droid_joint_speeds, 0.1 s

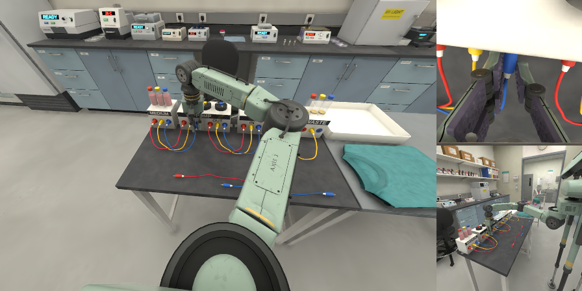R joints 28 100 -84 88 100 -96 54, 760 156 63, 0 0 -100, 12 -99 0, 13. Torso joints 580. Base. Head 5 47. Camera 235 7 509, 68 6 -73, 9 -100 0

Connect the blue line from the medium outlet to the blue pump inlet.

[-0.04, -0.01, -0.01, -0.12, -0.02, -0.01, -0.09, 1.00, 0.000, 0.000, 0.000, 0.00, 0.00, 0.00]
